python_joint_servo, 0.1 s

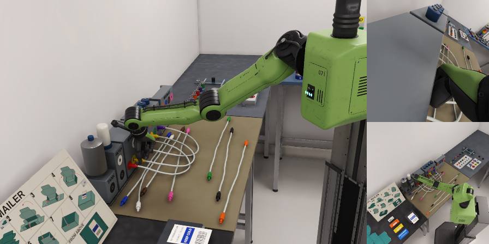R joints 39 32 44 -96 115, 505 -527 917, 19 10 -98, -70 -68 -21, 8, tips 14 34 124, 25 58 125, 7 57 125, -10 43 56. Torso joints 829. Base. Camera 828 803 1720, -32 -84 -43, -92 38 -6
arm.servo_j([0.681, 0.552, 0.770, -1.668, 1.999])
arm.gripper.move(0.008)
arm.move_thumb(0.014, 0.034, 0.124)
arm.move_index(0.025, 0.058, 0.125)
arm.move_middle(0.007, 0.057, 0.125)
arm.move_ring(-0.010, 0.043, 0.056)
torso.move(0.829)
base.move(0.000, 0.000, 0.000)

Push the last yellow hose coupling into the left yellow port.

arm.servo_j([0.681, 0.552, 0.771, -1.666, 2.000])
arm.gripper.move(0.000)
arm.move_thumb(0.017, 0.055, 0.116)
arm.move_index(0.022, 0.047, 0.121)
arm.move_middle(0.006, 0.048, 0.121)
